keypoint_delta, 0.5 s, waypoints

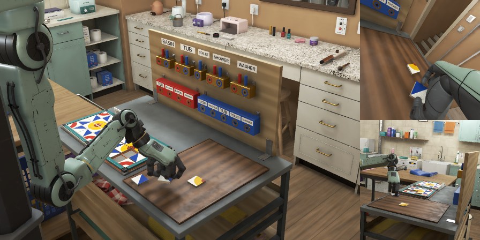R -86 849 1224, 1 100 0, 96 -2 -27, 25, tips 22 26 129, 23 86 131, 8 53 77, -13 50 69. Base. Camera 893, -2 45 89, 100 4 0

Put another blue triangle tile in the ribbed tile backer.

R471500581510500490483501520t500509497i501491497m500500500r500501499 B500500500
